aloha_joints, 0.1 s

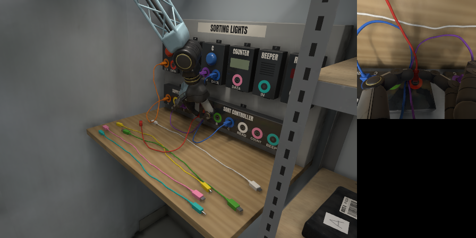R joints -25 66 -27 89 -96 -24 24, 878 103 74, 37 10 -93, -10 99 7, 9, tips 0 -18 156, 30 123 159, 0 14 159, -30 124 158. Torso joints 741. Camera 255 -535 447, 57 71 -40, 79 -62 3
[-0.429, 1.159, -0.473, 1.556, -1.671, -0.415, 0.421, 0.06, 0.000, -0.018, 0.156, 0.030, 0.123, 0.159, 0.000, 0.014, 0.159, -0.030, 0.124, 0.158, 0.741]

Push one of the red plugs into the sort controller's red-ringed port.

[-0.431, 1.168, -0.483, 1.538, -1.688, -0.425, 0.446, 0.00, 0.000, -0.001, 0.146, 0.030, 0.127, 0.155, 0.000, -0.014, 0.139, -0.030, 0.128, 0.154, 0.741]
